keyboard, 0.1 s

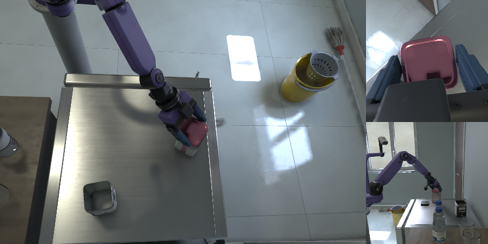R 134 738 307, 61 73 -30, -51 7 -86, 81. Camera 1726, 13 91 41, 99 -14 0

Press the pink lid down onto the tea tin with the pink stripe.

> d2 x10
